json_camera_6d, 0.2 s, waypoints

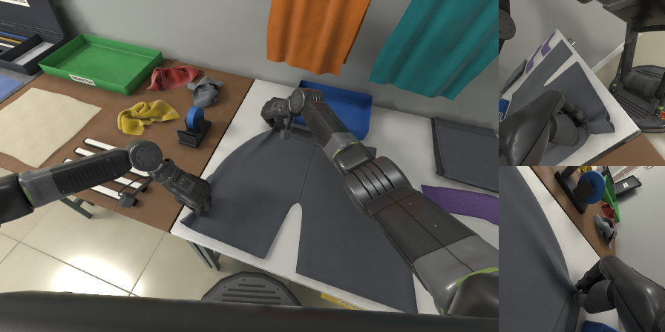R 88 -151 840, 16 26 95, -89 -39 26, 0, tips 14 35 125, 21 50 125, 3 49 126, -12 47 122, -28 49 110. L -147 125 656, 1 55 84, -93 -31 21, 0, tips 14 -37 125, 21 -51 126, 4 -52 126, -12 -47 122, -28 -49 110. Base. Head 3 56. Camera 1433, 0 -55 -83
{"right": {"position": [0.088, -0.151, 0.840], "rotation": [-0.436, 0.884, -0.170, -0.885, -0.388, 0.256], "gripper": 0.000, "thumb": [0.014, 0.035, 0.125], "index": [0.021, 0.050, 0.125], "middle": [0.003, 0.049, 0.126], "ring": [-0.012, 0.047, 0.122], "little": [-0.028, 0.049, 0.110]}, "left": {"position": [-0.147, 0.125, 0.656], "rotation": [-0.374, 0.777, -0.506, -0.927, -0.309, 0.211], "gripper": 0.000, "thumb": [0.014, -0.037, 0.125], "index": [0.021, -0.051, 0.126], "middle": [0.004, -0.052, 0.126], "ring": [-0.012, -0.047, 0.122], "little": [-0.028, -0.049, 0.110]}, "base": [0.000, 0.000, 0.000], "head": [0.052, 0.976]}

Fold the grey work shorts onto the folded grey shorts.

{"right": {"position": [0.090, -0.151, 0.840], "rotation": [-0.436, 0.884, -0.171, -0.885, -0.387, 0.259], "gripper": 0.001, "thumb": [0.020, 0.074, 0.105], "index": [0.019, 0.031, 0.116], "middle": [0.005, 0.037, 0.119], "ring": [-0.012, 0.048, 0.122], "little": [-0.028, 0.049, 0.110]}, "left": {"position": [-0.147, 0.126, 0.656], "rotation": [-0.373, 0.775, -0.510, -0.928, -0.310, 0.208], "gripper": 0.000, "thumb": [0.019, -0.074, 0.107], "index": [0.019, -0.031, 0.116], "middle": [0.005, -0.041, 0.120], "ring": [-0.012, -0.047, 0.122], "little": [-0.028, -0.049, 0.110]}, "base": [0.001, 0.000, 0.000], "head": [0.052, 0.976]}
